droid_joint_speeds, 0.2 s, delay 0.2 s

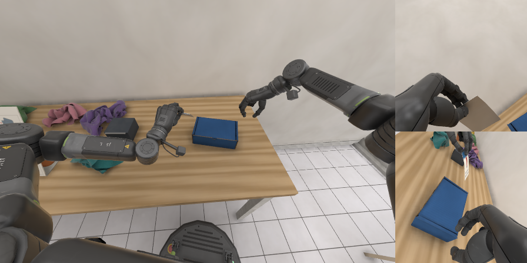R joints 96 29 -95 56 126 -69 -63, 600 -140 955, 0 0 -100, 12 99 0, 28, tips 15 25 124, 24 68 125, 6 68 125, -9 41 66, -21 39 59. L joints 79 57 -106 129 -35 -70 109, 520 166 990, 84 -12 -53, -53 7 -85, 0, tips 15 -42 124, 24 -53 126, 6 -53 125, -10 -42 56, -22 -42 51. Torso joints 271. Base. Head 10 45. Camera 102 14 1359, 66 12 -75, 17 -99 -1

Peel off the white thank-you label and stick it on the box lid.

[-0.01, 0.00, 0.00, 0.00, 0.00, 0.00, 0.00, 0.71, 0.000, 0.000, 0.000, 0.000, 0.000, 0.000, 0.000, 0.000, 0.000, 0.000, 0.000, 0.000, 0.000, 0.000, 0.000, -0.13, -0.78, 0.13, -0.40, 0.13, -0.47, -0.21, 1.00, 0.000, 0.000, 0.000, 0.000, 0.000, 0.000, 0.000, 0.000, 0.000, 0.000, 0.000, 0.000, 0.000, 0.000, 0.000, 0.002, 0.000, 0.000, 0.00, 0.00, 0.00]
